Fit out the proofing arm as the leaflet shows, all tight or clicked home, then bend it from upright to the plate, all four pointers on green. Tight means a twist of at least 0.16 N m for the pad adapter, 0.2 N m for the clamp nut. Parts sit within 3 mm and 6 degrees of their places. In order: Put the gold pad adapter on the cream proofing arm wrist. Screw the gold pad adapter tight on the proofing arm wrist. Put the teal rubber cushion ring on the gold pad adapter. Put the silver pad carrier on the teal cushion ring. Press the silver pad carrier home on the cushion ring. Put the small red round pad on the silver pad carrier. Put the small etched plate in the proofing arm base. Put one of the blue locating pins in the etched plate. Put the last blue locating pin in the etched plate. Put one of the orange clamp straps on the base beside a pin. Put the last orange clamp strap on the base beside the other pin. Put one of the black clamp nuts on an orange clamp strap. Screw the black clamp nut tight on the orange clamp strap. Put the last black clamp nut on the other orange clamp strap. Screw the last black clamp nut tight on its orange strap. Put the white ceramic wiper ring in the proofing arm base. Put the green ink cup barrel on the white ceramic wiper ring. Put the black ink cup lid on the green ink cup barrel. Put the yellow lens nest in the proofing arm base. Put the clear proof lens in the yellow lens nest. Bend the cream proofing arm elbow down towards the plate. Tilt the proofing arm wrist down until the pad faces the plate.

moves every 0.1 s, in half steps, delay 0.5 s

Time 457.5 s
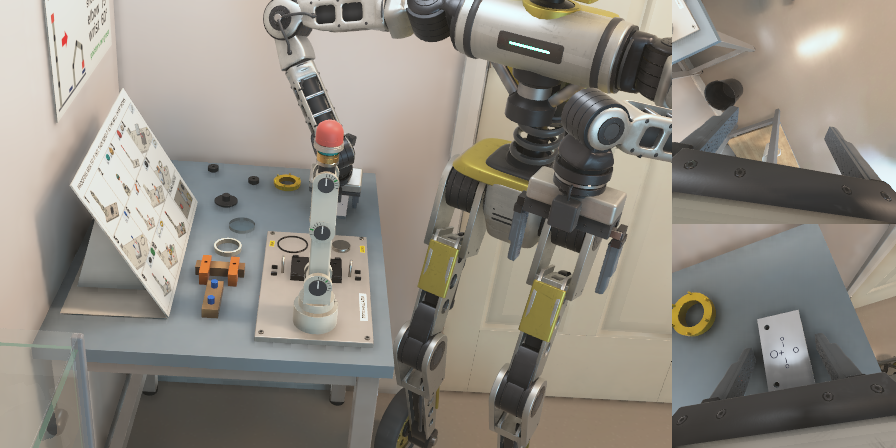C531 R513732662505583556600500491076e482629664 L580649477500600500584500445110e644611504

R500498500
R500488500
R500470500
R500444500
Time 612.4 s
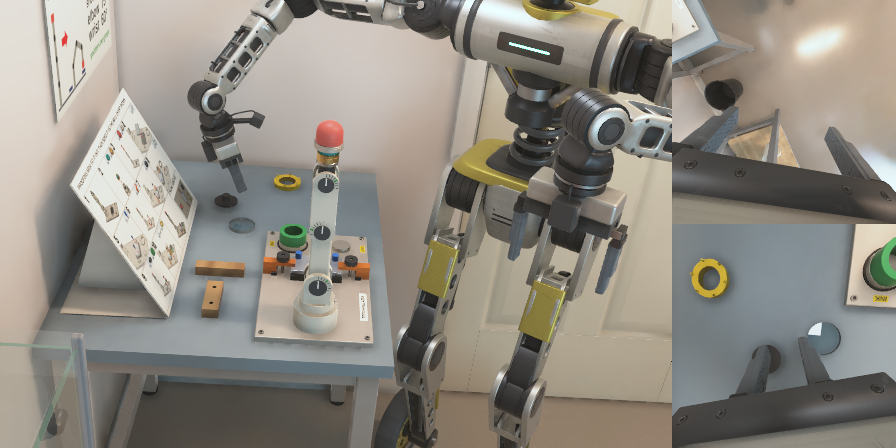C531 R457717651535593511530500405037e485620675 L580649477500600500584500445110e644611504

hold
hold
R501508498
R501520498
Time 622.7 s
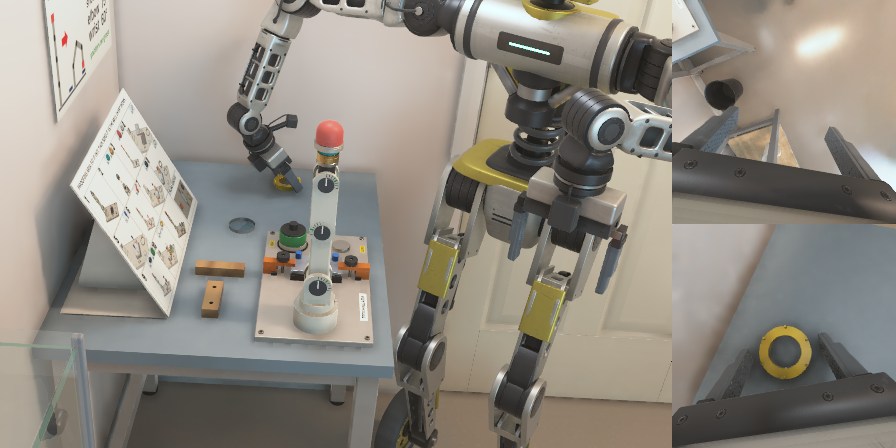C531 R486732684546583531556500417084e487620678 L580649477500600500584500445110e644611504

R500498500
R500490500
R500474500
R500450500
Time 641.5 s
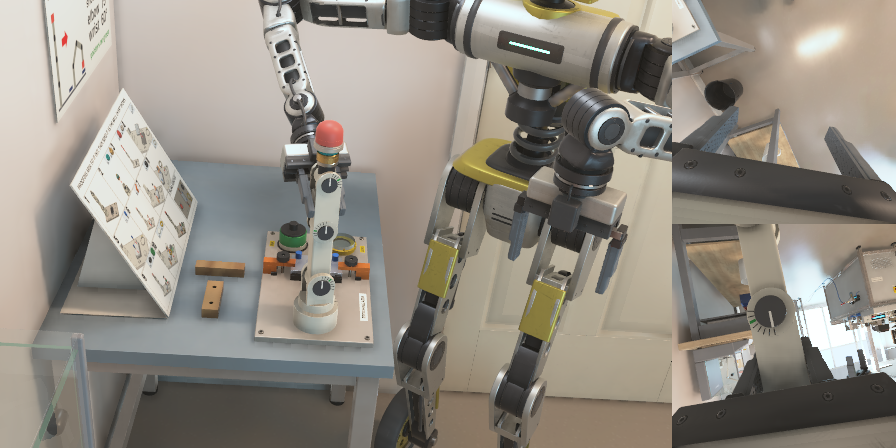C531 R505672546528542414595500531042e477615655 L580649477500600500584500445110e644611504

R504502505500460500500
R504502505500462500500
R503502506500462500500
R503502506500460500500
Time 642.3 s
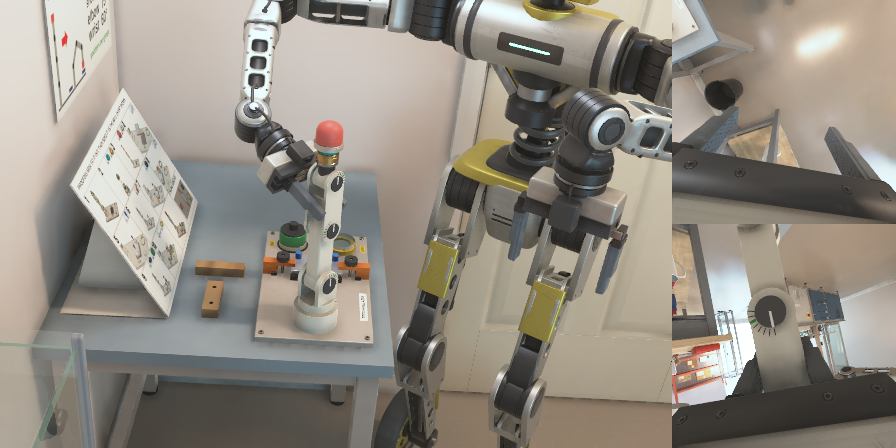C531 R508672547569542441565500576042e475612642 L580649477500600500584500445110e644611504

R500502507500462500500
R500502507499464502500
R499502513495464501500
R499502518490470501500
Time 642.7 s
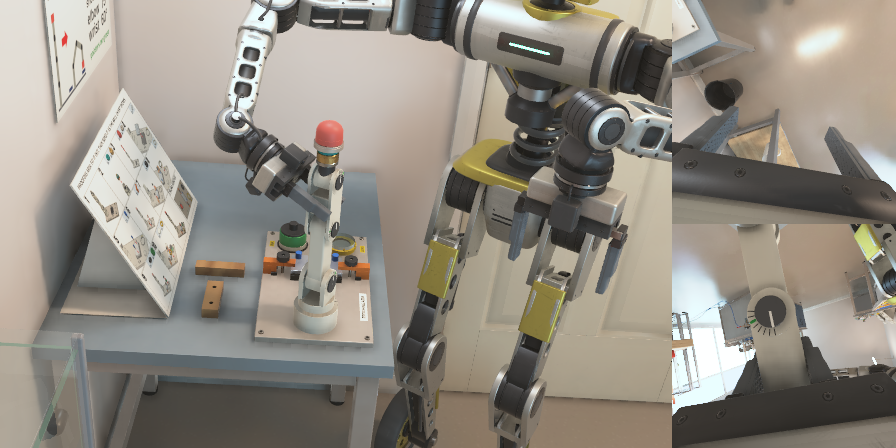C531 R509672549584542466538500593042e476613627 L580649477500600500584500445110e644611504

R498502515492482502500
R498502511
hold
hold
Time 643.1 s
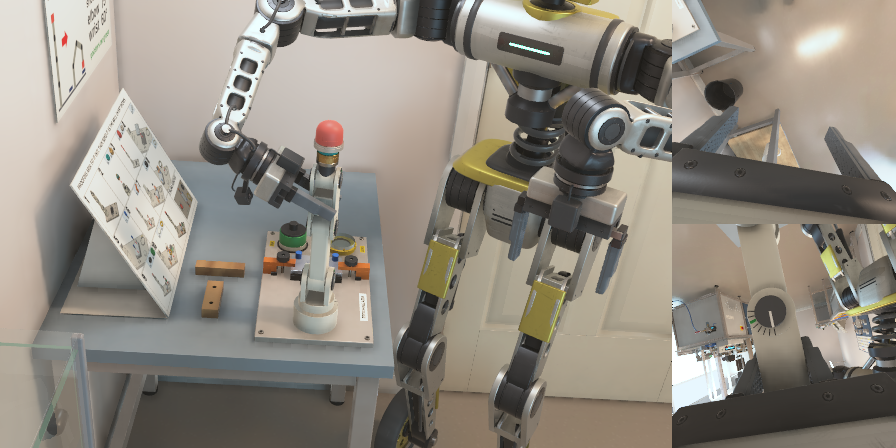C531 R509672550590542487514500599042e479615618 L580649477500600500584500445110e644611504

R499504525483500502500
R499508546467500502500
R498512555462500501500
R498516552465500501500
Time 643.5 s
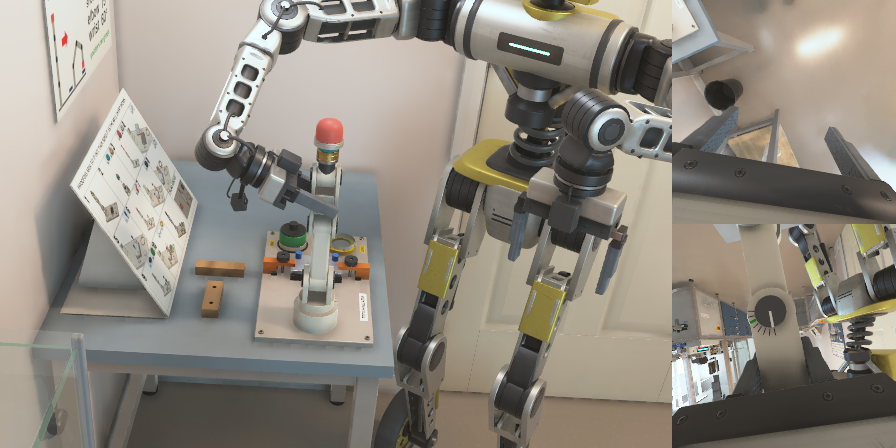C531 R509672552591542498500505600042e480616614 L580649477500600500584500445110e644611504

R500518548466500499500
R498522547466500499500
R500526548465500501500
R499530546466500499500
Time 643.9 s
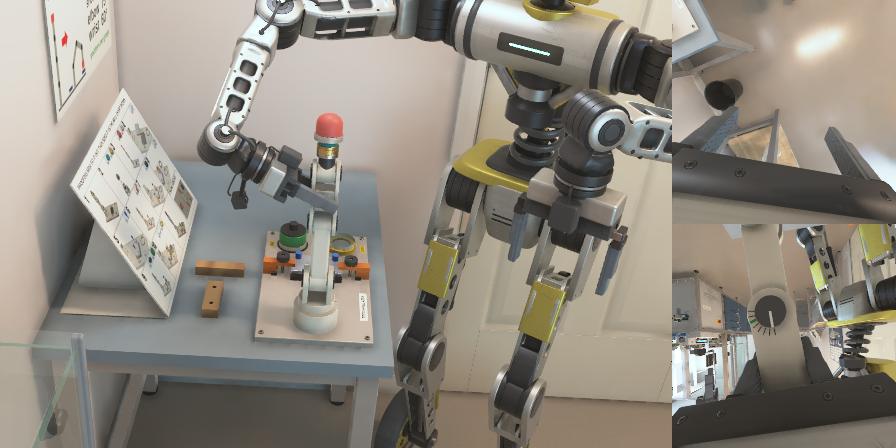C531 R509672556591541492500518598042e478616622 L580649477500600500584500445110e644611504

R499532541468500500500
R499534538468500500500
R499528530468500500500
R500520516468500500500
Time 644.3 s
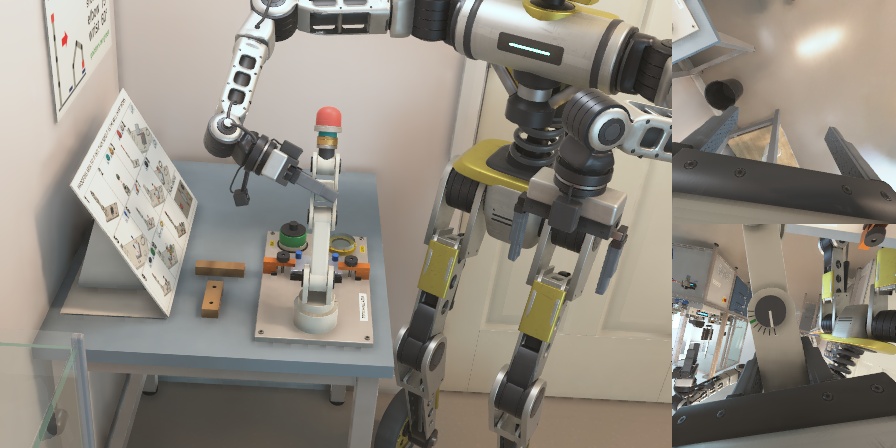C531 R509675566591537481500546589042e476618637 L580649477500600500584500445110e644611504

R500512507467502502500
R501508503463502500500
R501510503463502500500e503512499
R499510502463500500500
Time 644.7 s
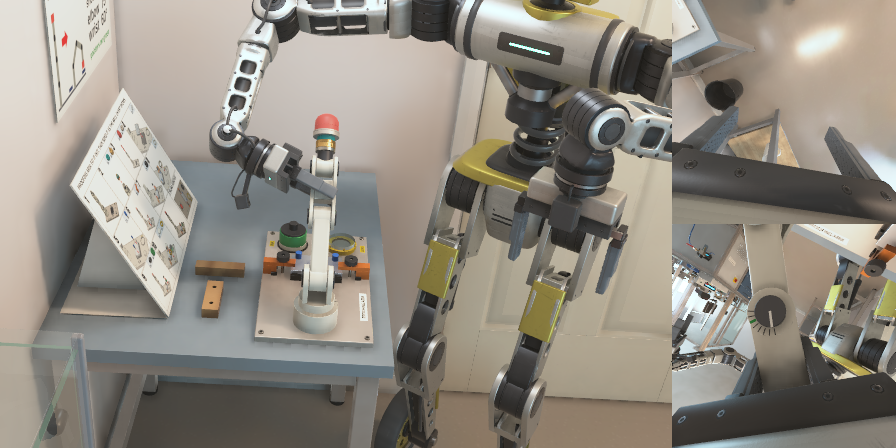C531 R509682576591529470500573569042e477624648 L580649477500600500584500445110e644611504

R500510500461500500500
R500510500461500500500
R501508498463502500500
R499508497463502500500
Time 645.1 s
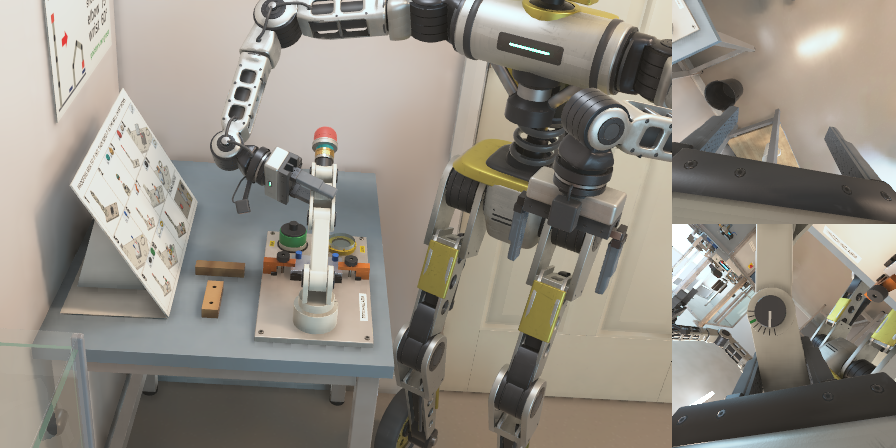C531 R509685578591521464500586550042e477626650 L580649477500600500584500445110e644611504

R499508497461500500500
R500508496463500500500
R500508496463500500500
R501508494461502500500
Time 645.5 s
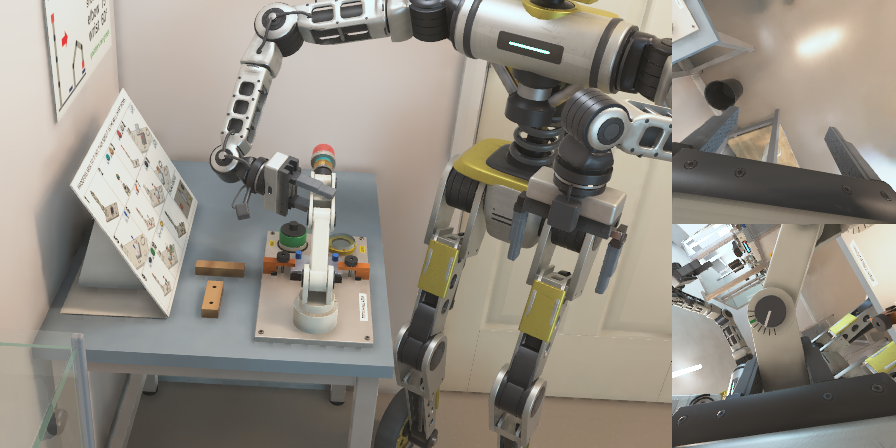C531 R509687579591508459500598520042e479632649 L580649477500600500584500445110e644611504

R501508494461502500500
R500506493463500500500
R500506493465500501500
R500504493468500500500
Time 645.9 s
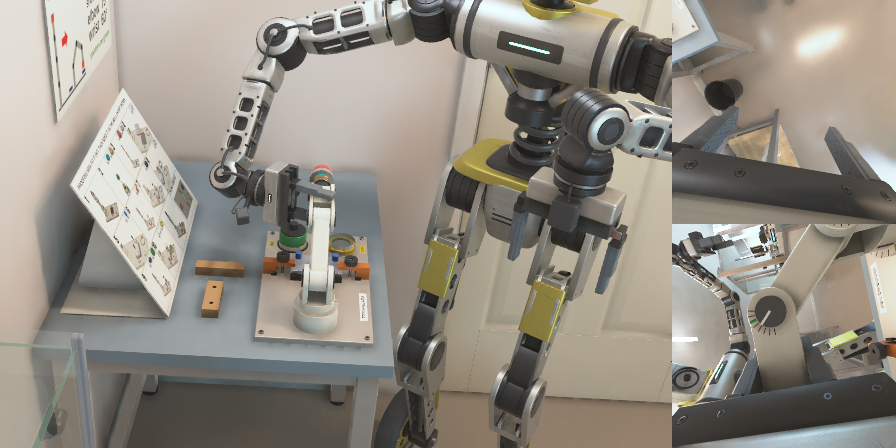C531 R509690580591497459500600492042e480639645 L580649477500600500584500445110e644611504

R500502493475500499500
R501500494484502500500
hold
hold
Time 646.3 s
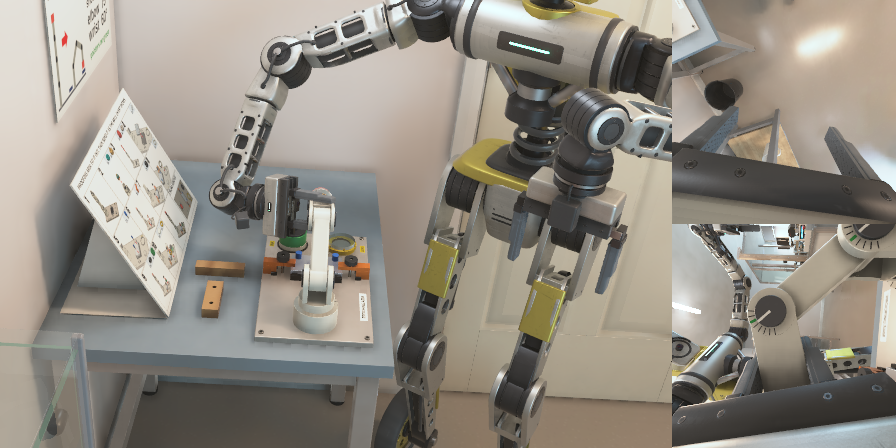C531 R509692579591486460500595468042e483645641 L580649477500600500584500445110e644611504

hold
R499496497500500500522
hold
hold
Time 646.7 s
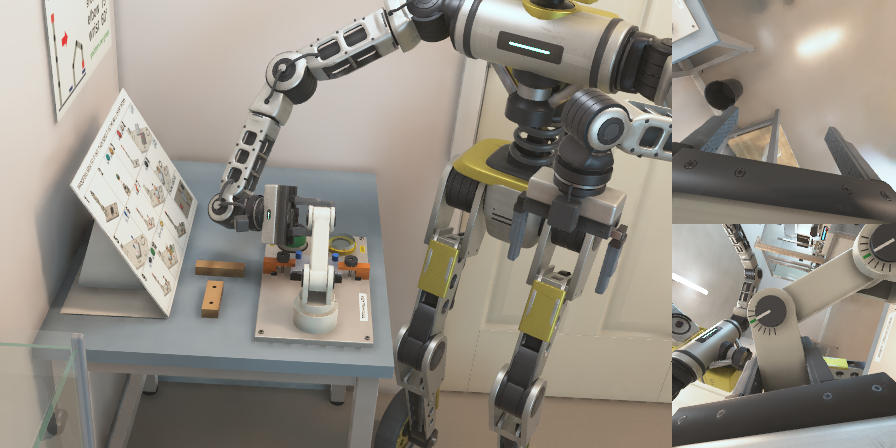C531 R509694578591479464500587451042e486650637 L580649477500600500584500445110e644611504

hold
R501502503501500503500
R500504504501498505500
R499506509501494510500
R499510513500488516500
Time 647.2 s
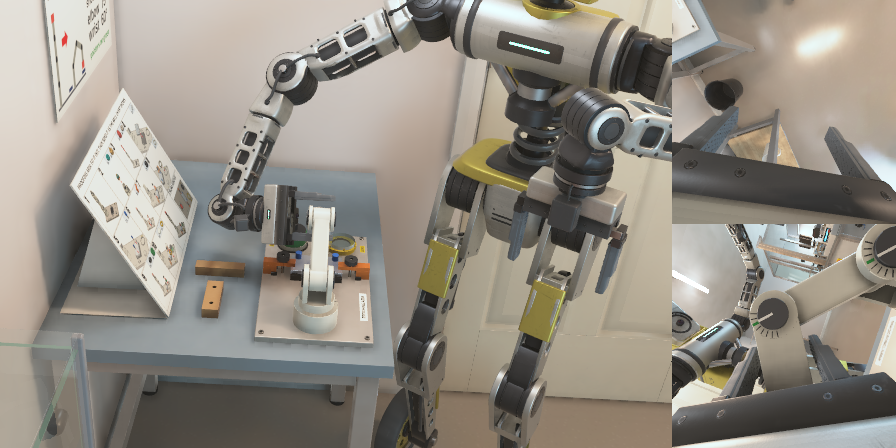C531 R509693578591479464500586450064e486650637 L580649477500600500584500445110e644611504

R500512516501486519503
R499514518502484520500
R498514520501484519495
R498514520502482517500
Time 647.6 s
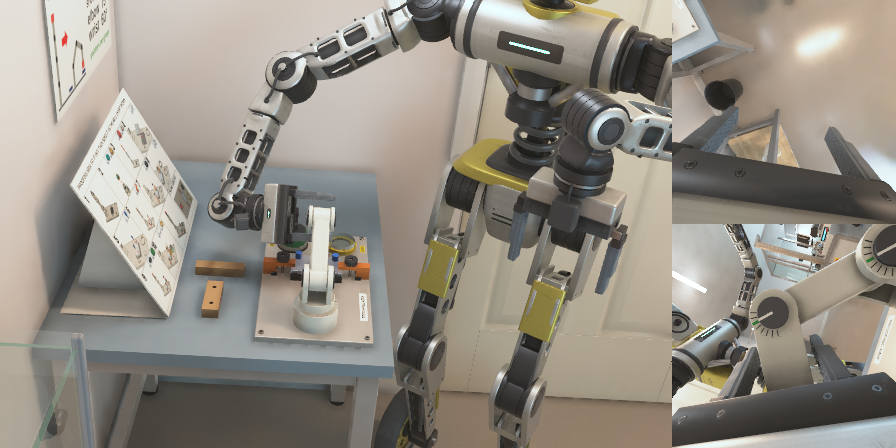C531 R509693578591481464499587450064e485649637 L580649477500600500584500445110e644611504

R498514520502482517496e492484486
R498514520500480516500
R498512520501480514500
R498512520502480513500
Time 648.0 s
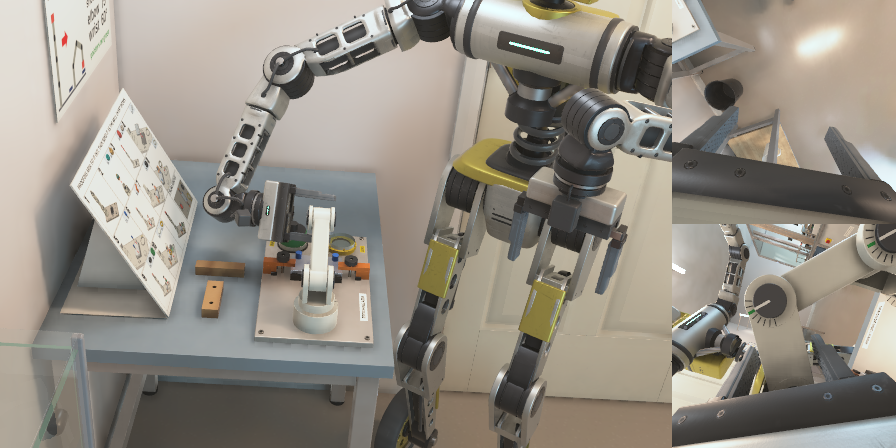C531 R509696582597495475492587451067e483646637 L580649477500600500584500445110e644611504

R497510521502478513500
R495512520500476512503
R495512520501476510500
R497510521502478508496
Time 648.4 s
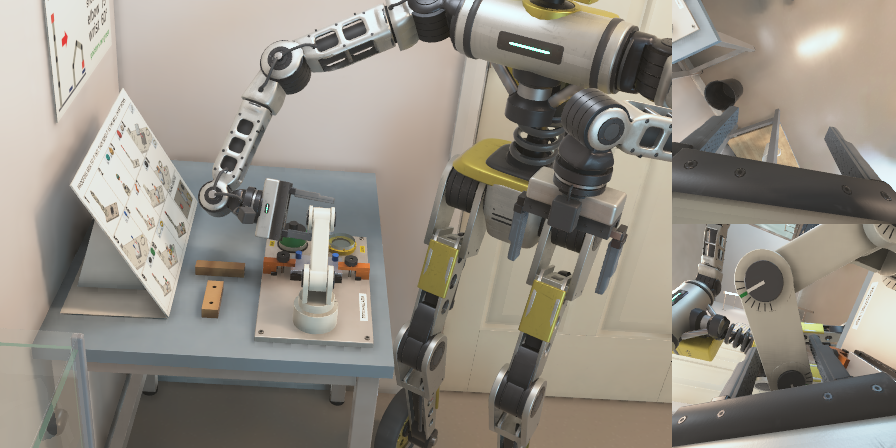C531 R508699587599507489488585450062e482643634 L580649477500600500584500445110e644611504

R497510521502478508494
R497510521501476505500
R495510520502474504504
R494510522503476502500
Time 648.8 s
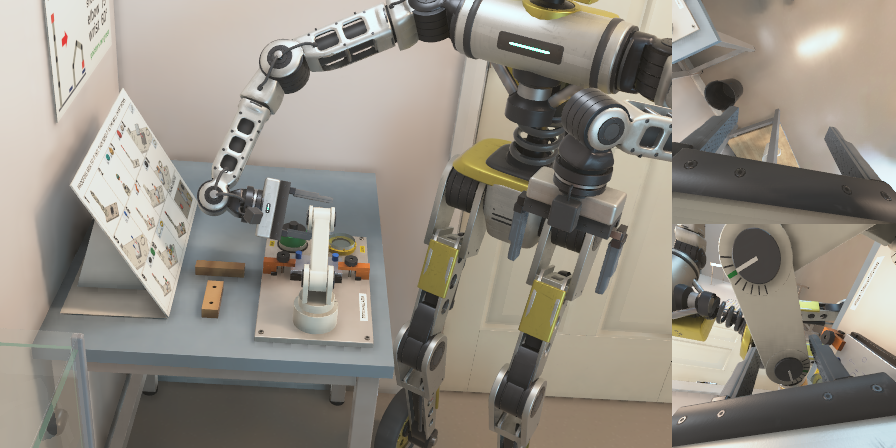C531 R507702591599516505489585448065e482642630 L580649477500600500584500445110e644611504

R496508519503480502500
R497506512502484501500
R499504506502490501500
hold
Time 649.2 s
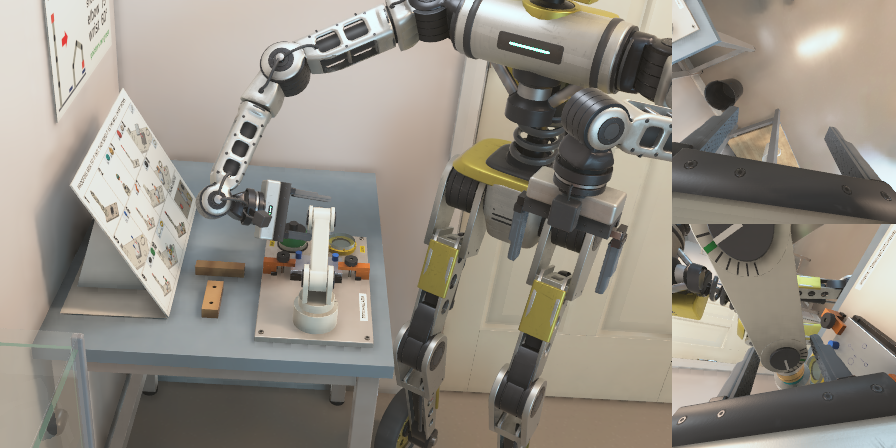C531 R507704595596521520493585448065e483642627 L580649477500600500584500445110e644611504

R500500500
R500500500500500500463
hold
hold
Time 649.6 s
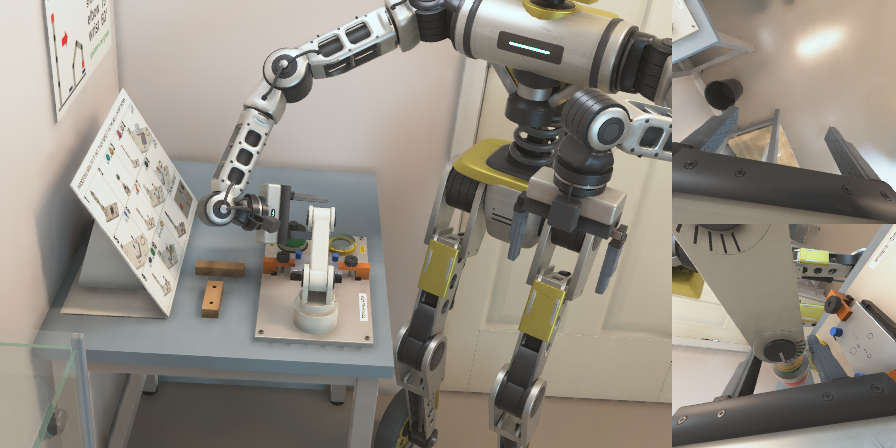C531 R506705599591521535499586449059e484644623 L580649477500600500584500445110e644611504

R500498500
hold
R500500500496500500500
R501502498489500498500
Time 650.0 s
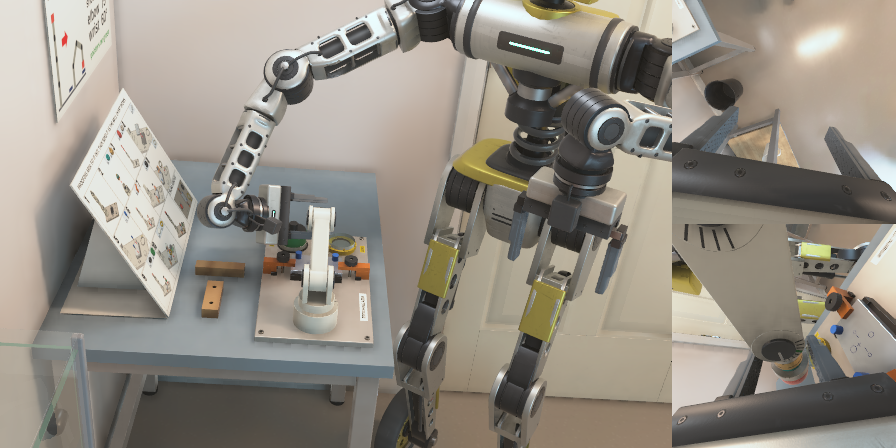C531 R506706599590521537500587450042e484644622 L580649477500600500584500445110e644611504

R500504496479500500500
R500508493470500499500
R500508493464500498500
R501508491462502499500
R499508490462502499500
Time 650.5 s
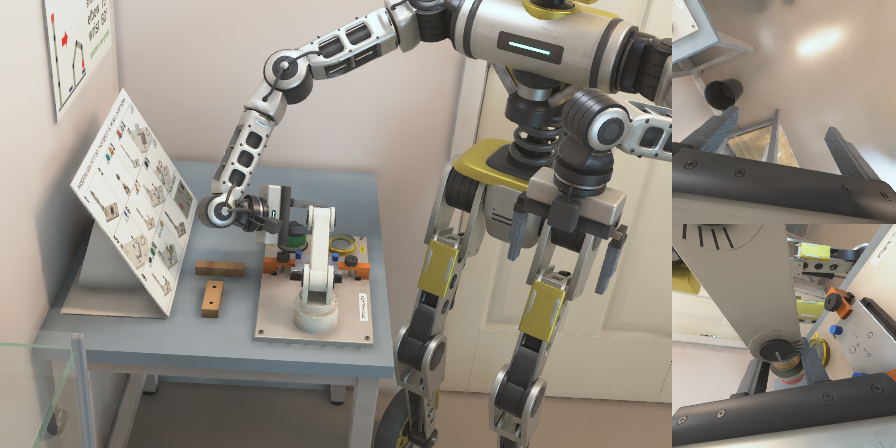C531 R506706599590522537500586448036e484644623 L580649477500600500584500445110e644611504

R500508488461500500500
R500506488461500500500e492488518
R500506488462500499500
R501504487462500499500
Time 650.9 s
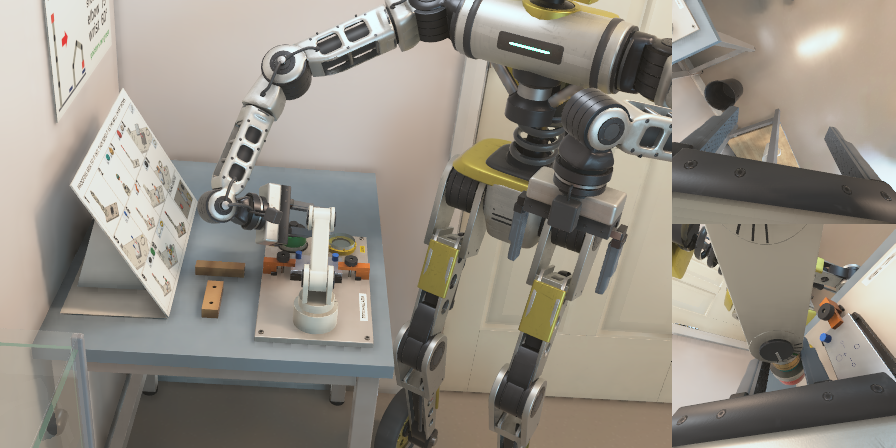C531 R506708598590530531500572431036e483643625 L580649477500600500584500445110e644611504

R499504486461500500500
R499502486461502500500
R499502486462502499500
R499500486464502498500
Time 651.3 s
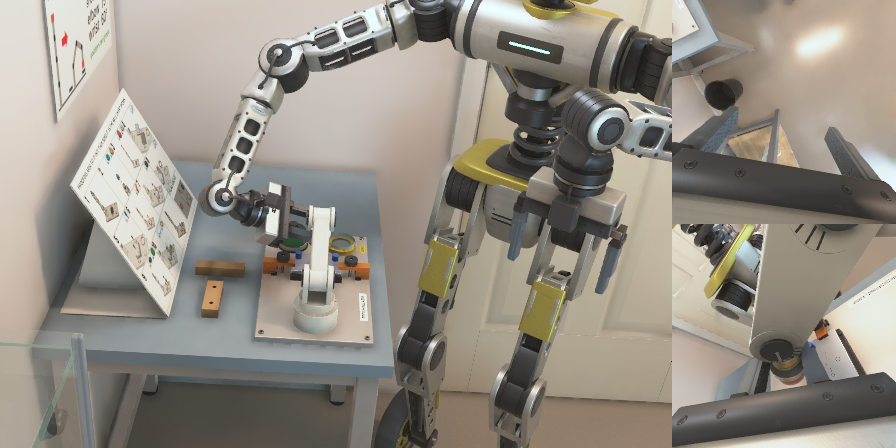C531 R506710595591538520500546411036e482641631 L580649477500600500584500445110e644611504

R501498487468502500500
R499498490477502500500
R500498493484500500500
hold
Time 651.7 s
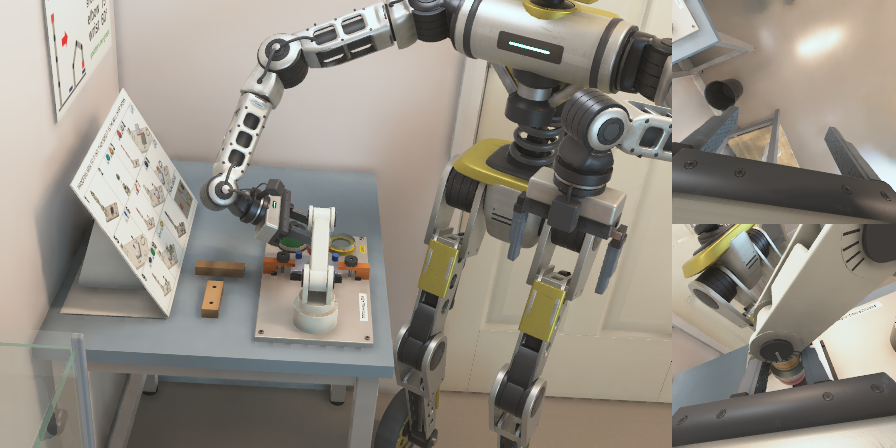C531 R506711592591542509501519402036e481641635 L580649477500600500584500445110e644611504

hold
hold
R500498500500500500522
hold
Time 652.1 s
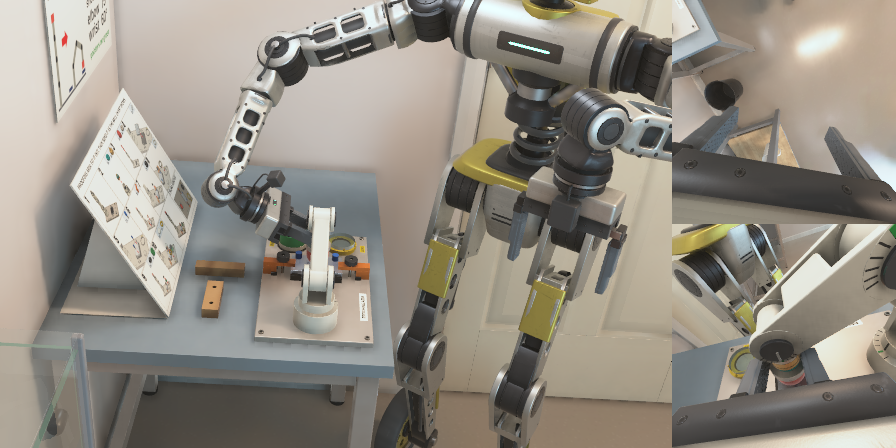C531 R506711590590543501500500400036e481641638 L580649477500600500584500445110e644611504

hold
hold
R493498500
R484492500
R468484500
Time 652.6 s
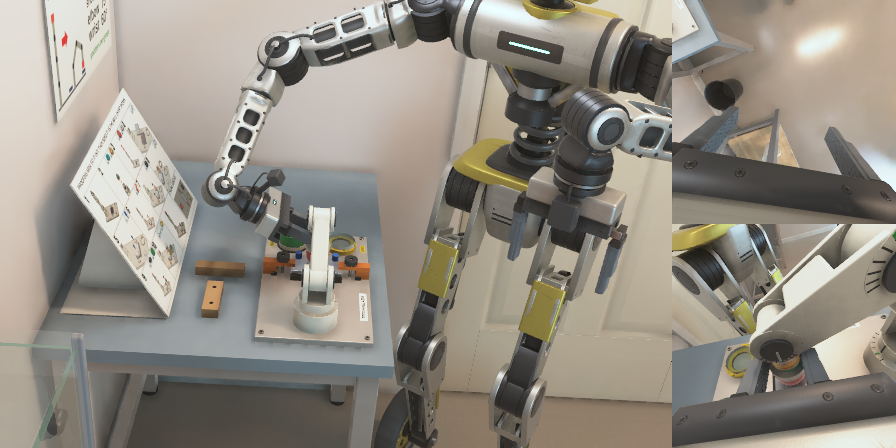C531 R506711590591542500500499400057e481641638 L580649477500600500584500445110e644611504

R447474499
R438454499500500500510
R444432500
R458418501500500500519
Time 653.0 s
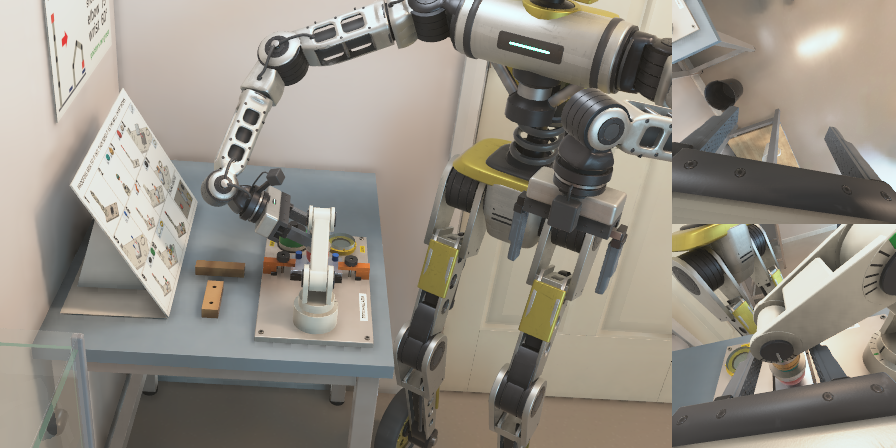C531 R505711590590543500500500400058e481640638 L580649477500600500584500445110e644611504

R468418500e487456515
R477432500501500498503
R486454501
R493476500
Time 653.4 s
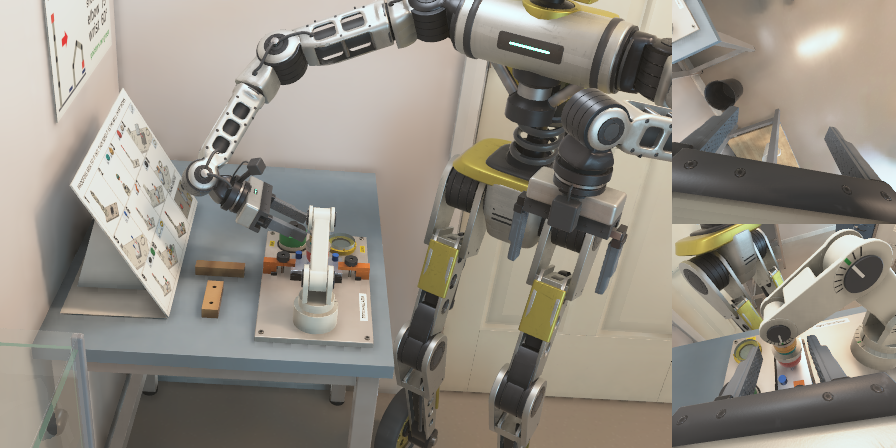C531 R495705590590543500500499400058e480639636 L580649477500600500584500445110e644611504

R497490501500500500500
hold
hold
hold
